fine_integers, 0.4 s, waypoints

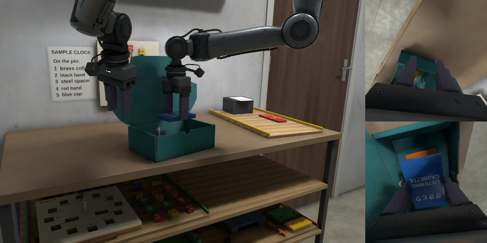R 296 51 118, 0 0 -100, -99 -17 0, 69. L 227 260 166, 23 -10 -97, 88 45 16, 40. Base. Camera -531 490 314, 85 -48 -23, -49 -87 1
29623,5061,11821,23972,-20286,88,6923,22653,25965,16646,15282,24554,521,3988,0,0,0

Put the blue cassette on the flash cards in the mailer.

29566,5780,11821,24041,-20233,35,6400,22594,25976,16681,15280,24552,505,3988,-4,-14,-4
